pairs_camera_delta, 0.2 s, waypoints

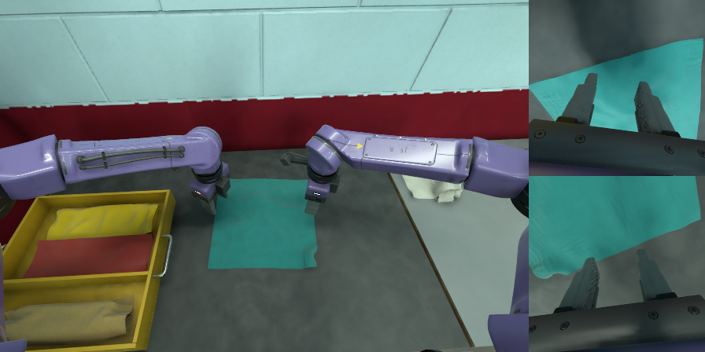R 131 69 668, 0 61 79, 26 -76 59, 48. L -131 69 670, -1 61 79, 45 -70 55, 48. Base. Head -3 52. Camera 643, 0 -62 -78

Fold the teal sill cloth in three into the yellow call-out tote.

R: position x=+1 y=-10 z=+16 rotation rx=+0.0 ry=-3.9 rz=-4.9 | L: position x=+0 y=-11 z=+17 rotation rx=-0.5 ry=-6.9 rz=-9.5 | base forward=+0 left=+0 turn_left=+0.0 | head pan=-0.1 tilt=+0.0
